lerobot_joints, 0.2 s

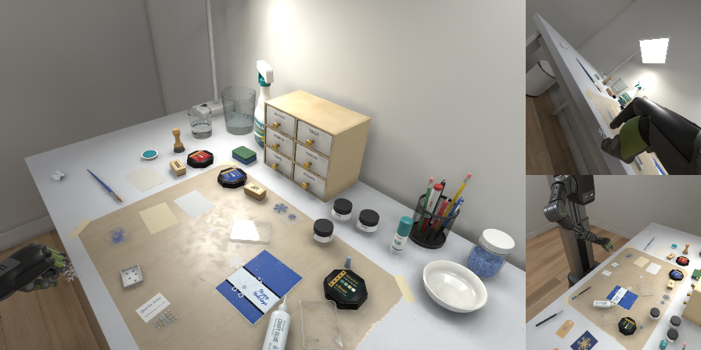R joints 81 50 26 124 -47 69 -56, 353 -74 26, 47 10 -88, 78 42 46, 12, tips 16 31 113, 18 69 113, 7 50 71, -12 46 64, -26 44 58. Torso joints 806. Camera 400 -645 553, 53 62 -58, 76 -65 1
{"j1.pos": 80.9, "j2.pos": 50.4, "j3.pos": 26.0, "j4.pos": 124.4, "j5.pos": -47.5, "j6.pos": 68.8, "j7.pos": -55.6, "grip.pos": 14, "thumb_x.pos": 16.3, "thumb_y.pos": 31.1, "thumb_z.pos": 112.8, "index_x.pos": 18.5, "index_y.pos": 68.7, "index_z.pos": 113.1, "middle_x.pos": 6.7, "middle_y.pos": 49.9, "middle_z.pos": 71.0, "ring_x.pos": -12.4, "ring_y.pos": 46.1, "ring_z.pos": 63.6, "little_x.pos": -26.2, "little_y.pos": 44.1, "little_z.pos": 58.2, "t1.pos": 806.0}

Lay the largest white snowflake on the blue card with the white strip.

{"j1.pos": 72.0, "j2.pos": 48.1, "j3.pos": 27.3, "j4.pos": 117.6, "j5.pos": -58.4, "j6.pos": 78.5, "j7.pos": -48.1, "grip.pos": 14, "thumb_x.pos": 16.4, "thumb_y.pos": 31.0, "thumb_z.pos": 112.9, "index_x.pos": 18.3, "index_y.pos": 69.7, "index_z.pos": 113.5, "middle_x.pos": 6.6, "middle_y.pos": 50.6, "middle_z.pos": 71.0, "ring_x.pos": -12.4, "ring_y.pos": 46.2, "ring_z.pos": 63.6, "little_x.pos": -26.1, "little_y.pos": 44.4, "little_z.pos": 57.8, "t1.pos": 806.0}
